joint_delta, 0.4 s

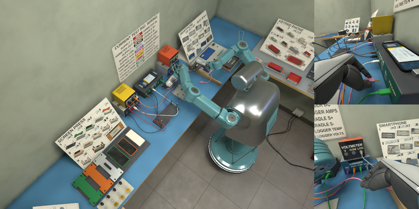R joints 120 35 -93 119 -139 72 -39, 630 -30 99, 36 65 -67, 87 -49 0, 0, tips 16 41 125, 17 51 125, 6 45 63. L joints 123 8 -111 59 -113 103 -15, 739 209 42, 54 17 -83, 30 -95 0, 0, tips 7 -33 124, 17 -52 126, 6 -45 63. Torso joints 91. Base. Camera 76 1067 1474, 35 -40 -85, -77 -64 -1

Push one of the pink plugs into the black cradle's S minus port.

Rt500513495i502487495m500500500 Lt506490498i502508497m500500500 B500500500
